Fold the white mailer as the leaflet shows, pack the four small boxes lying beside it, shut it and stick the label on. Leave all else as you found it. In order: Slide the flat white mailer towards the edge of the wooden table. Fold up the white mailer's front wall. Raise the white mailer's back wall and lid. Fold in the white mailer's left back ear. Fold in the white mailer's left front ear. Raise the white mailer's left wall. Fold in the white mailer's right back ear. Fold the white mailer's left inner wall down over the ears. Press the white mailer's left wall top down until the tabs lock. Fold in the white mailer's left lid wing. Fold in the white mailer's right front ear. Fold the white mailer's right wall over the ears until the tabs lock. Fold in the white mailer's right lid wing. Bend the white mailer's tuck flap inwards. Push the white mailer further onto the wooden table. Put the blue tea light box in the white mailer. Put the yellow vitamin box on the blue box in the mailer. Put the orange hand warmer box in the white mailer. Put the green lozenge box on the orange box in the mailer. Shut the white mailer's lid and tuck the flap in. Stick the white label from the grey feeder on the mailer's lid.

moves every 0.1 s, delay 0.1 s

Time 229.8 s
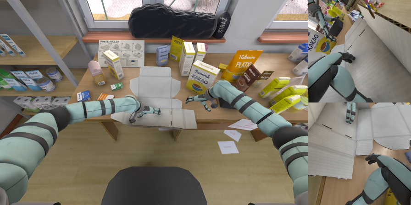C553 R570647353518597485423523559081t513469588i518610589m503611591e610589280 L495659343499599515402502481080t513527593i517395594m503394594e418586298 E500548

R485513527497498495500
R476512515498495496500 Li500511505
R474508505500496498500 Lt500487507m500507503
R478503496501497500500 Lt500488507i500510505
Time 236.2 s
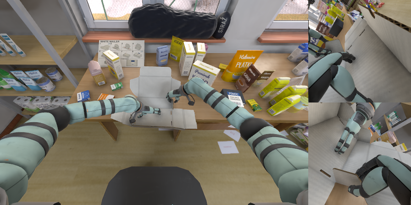C553 R531643360504599514403500526016t513520605i518548606m503550605e591594290 L495659343499599514402502481080t513527592i518395594m503394594e419586298 E500548

R501502503t500506500i500494500m500495500
R500502503499498500500t500506500m500495500
R500502503t500506500m500495500
R501502503500499500500t500506500
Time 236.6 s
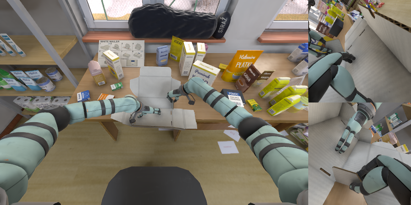C553 R531644361504599514403501523004t513527605i518541605m503544605e589594291 L495659343499599514402502481080t513527592i518395594m503394594e419586298 E500548

R501502503500498500500t500502499i500498499m500499499
R501502503t501516494i499489495m501495497
R500503503500499500500t504529486i497481490m501490494
R500503503500498500500t506538478i497477486m501488493
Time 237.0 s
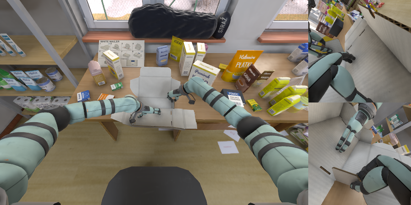C553 R531645362504599514402501521000t512528604i516538604m504542605e588594291 L495659343499599514402502481080t513527592i518395594m503394594e419586298 E500548

R501502503500498500500
R500502499501499500500i497478486
R500501491504499499500
R500502485506500499500t507537478
